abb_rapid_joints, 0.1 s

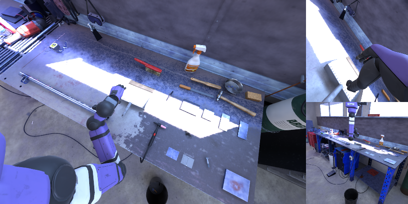R joints -104 -14 137 54 -69 -41, 22 374 1072, 9 19 -98, 9 98 20, 70, tips 15 5 122, 21 90 123, 4 90 123, -12 91 119, -27 91 104. Torso joints 447. Base. Head 83 69. Camera 207 56 1704, 4 36 -93, 99 -12 0
MoveAbsJ [-103.9,-14.3,137.3,53.6,-68.5,-41.0], vmax, fine, tool0;
g_MoveTo 69.9;
Set_thumb [15.2,5.1,121.9];
Set_index [21.0,89.7,122.7];
Set_middle [4.2,90.2,123.1];
Set_ring [-12.3,90.6,119.2];
Set_little [-27.5,90.9,103.6];
Set_torso [446.6];
Set_base [0.0,0.0,0.0];
Set_head [83.2,68.8];

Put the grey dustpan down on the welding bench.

MoveAbsJ [-106.5,-10.1,139.4,71.6,-70.8,-59.0], vmax, fine, tool0;
g_MoveTo 70.3;
Set_thumb [15.3,5.0,121.9];
Set_index [20.9,89.5,123.1];
Set_middle [4.2,90.5,123.0];
Set_ring [-12.3,90.4,119.1];
Set_little [-27.4,90.9,103.3];
Set_base [-0.1,0.0,0.0];
